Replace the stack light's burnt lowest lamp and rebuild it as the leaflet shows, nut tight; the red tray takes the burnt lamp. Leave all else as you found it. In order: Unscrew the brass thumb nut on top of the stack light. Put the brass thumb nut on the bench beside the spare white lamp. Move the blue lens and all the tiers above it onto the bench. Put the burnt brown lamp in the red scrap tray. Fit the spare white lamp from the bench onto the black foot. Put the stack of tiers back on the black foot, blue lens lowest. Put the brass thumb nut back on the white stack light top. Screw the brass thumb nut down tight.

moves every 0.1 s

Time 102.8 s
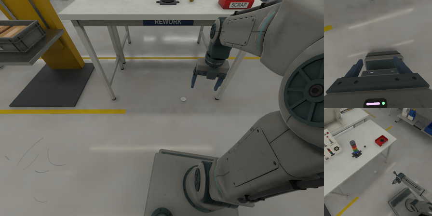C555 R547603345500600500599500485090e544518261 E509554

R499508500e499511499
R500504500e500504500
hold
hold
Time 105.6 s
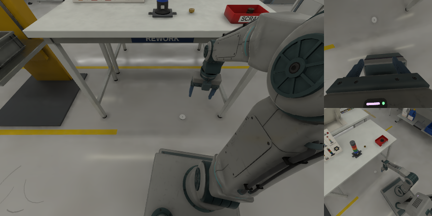C555 R547623347500600500599500486084e545520269 E509554

R500563505
R501563505500501499500
R501563505
R501562506
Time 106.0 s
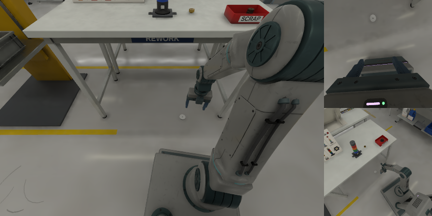C555 R547649349500600499599500485084e548524288 E509554

R501562508
R501561512
R502561516
R502560520
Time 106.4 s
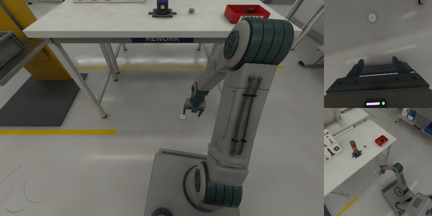C555 R547672354500600499599500485084e550537311 E509554

R502558523
R502556528
R503554531
R503552535
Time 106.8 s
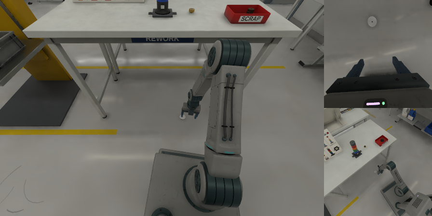C555 R547698366499600499599500485084e550556331 E509554

R503550538
R503549540
R504548540
R504547541
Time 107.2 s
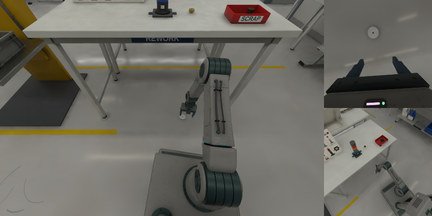C555 R549719383499600499599500485084e551578343 E509554

R503546541
R502543537
R502537531
R502527522
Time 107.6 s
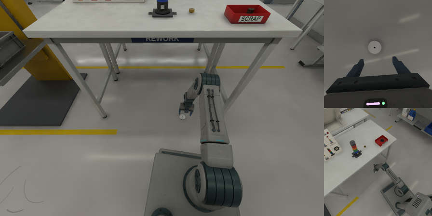C555 R549736397499600499599500485084e551601349 E509554

R502518514
R502508507
hold
R500499501
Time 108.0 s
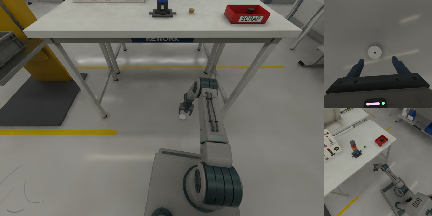C555 R550740399499600500599501484084e552608350 E509554

hold
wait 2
R497510502500499499494
R494522505
R492529505500500500500
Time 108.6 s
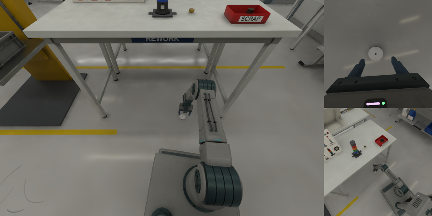C555 R549744400500600500599500485078e550613350 E509554

R494527504
R497524502
R499520501
R500514501
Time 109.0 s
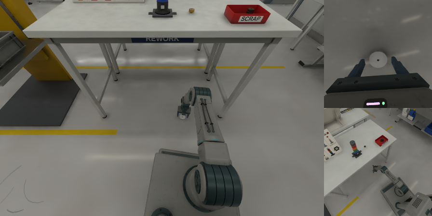C555 R547754401500600500599500485078e549624350 E509554

R500510500
R500505500
hold
hold
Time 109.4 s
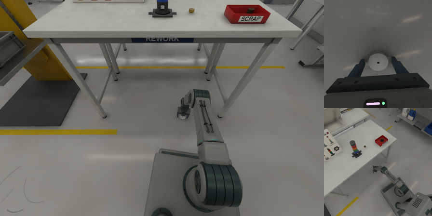C555 R547757401500600500599500485078e549627350 E509554

hold
R500501500
R500502500
hold
R500502499
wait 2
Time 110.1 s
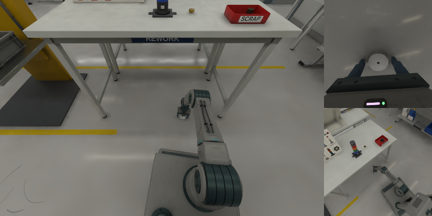C555 R547757401500600500599500485078e549627350 E509554

R500502499500500500471
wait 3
R500502499
R500502499500500500494
hold
hold
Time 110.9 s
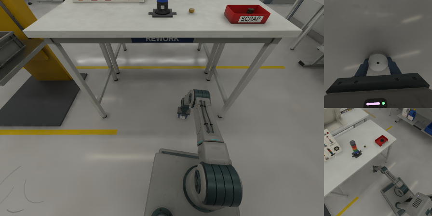C555 R547757401500600500599500485054e549627350 E509554

R500490499
R500477498
R500466497
R500465490
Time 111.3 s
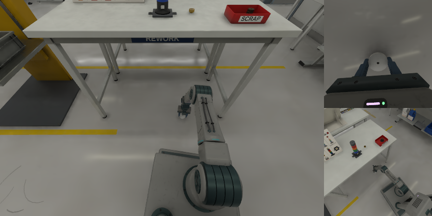C555 R547749400500600501599501485054e549618350 E509554

R500461481
R500457473
R500455468
R500455466
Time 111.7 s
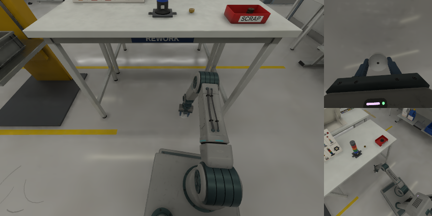C555 R547732390500600501599501485054e549596349 E509554

R499455465
R499455465
R499456466
R499456466
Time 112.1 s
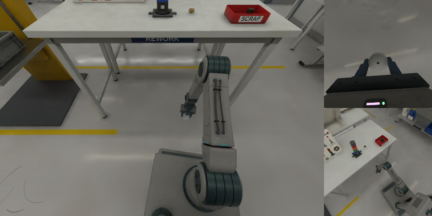C555 R547713376500600501599501485054e549574341 E509554

R499455467
R499453469
R499452472
R499450474499501500500
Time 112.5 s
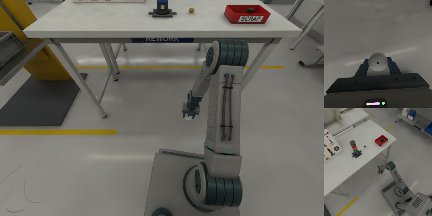C555 R547694363500600501599500485054e549554329 E509554

R499449476
R499448479499500500500
R499447482
R499446485
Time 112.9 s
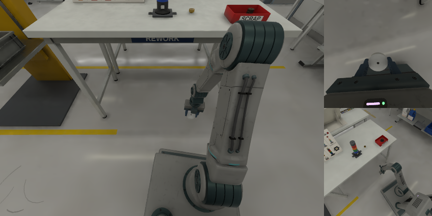C555 R547673354500600500599500485054e548537311 E509554

R499445488
R499445491
R499445493
R499444495
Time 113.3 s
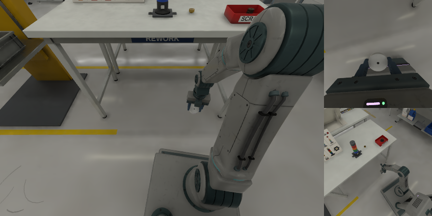C555 R546650349500600500599500485054e547525290 E509554

R500444496500500501500
R500444497
R500444496
R499444496
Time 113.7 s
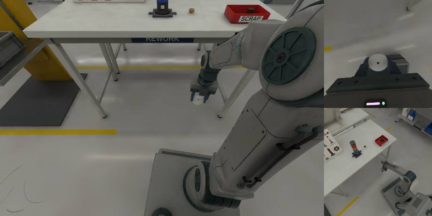C555 R547626348500600501599500485054e545520273 E509554

R499444496
R500445497
R500448497
R500453497
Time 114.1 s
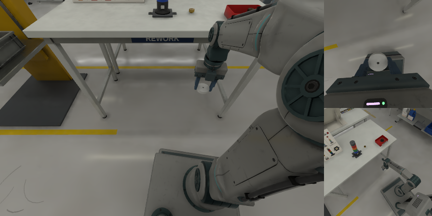C555 R546603346500600501599500485054e544519262 E509554

R500465498
R500477499
R500489499
hold
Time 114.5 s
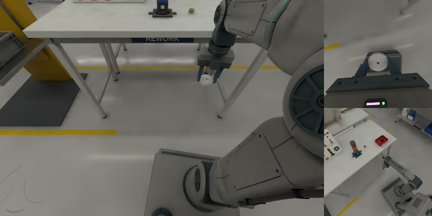C555 R546592345500600500599500485054e543519258 E509554

hold
hold
R500499501
R500497501e499497501
R500493500e499493501
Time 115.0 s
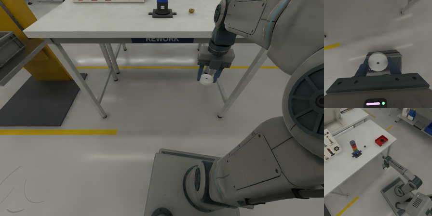C555 R546592345500600500599500485054e543519259 E509554

R501489500e500488500
R500486500e500485500
R500482500e500481501
R500479500e500479500
